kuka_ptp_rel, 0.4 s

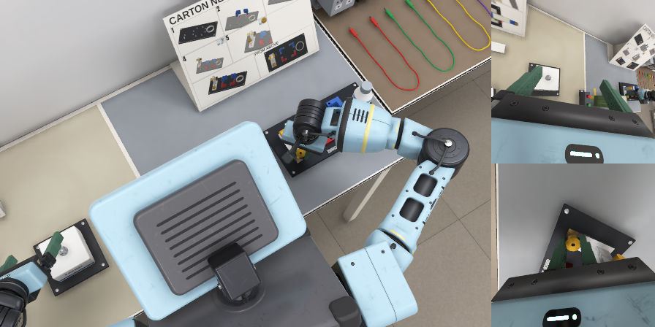R joints 124 62 -99 114 -92 83 -85, 470 -306 38, 0 0 -100, 67 74 0, 25. L joints 32 70 52 144 -86 92 54, 377 360 288, 73 -25 -64, -1 -93 36, 110. Torso joints 325. Base. Camera 2 38 1331, 35 -14 -93, -36 -93 0

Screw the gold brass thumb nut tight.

R: PTP_REL {A1 -0.97, A2 0.09, A3 1.14, A4 0.06, A5 -0.38, A6 0.45, A7 45.04}
R: GRIP(0.0)
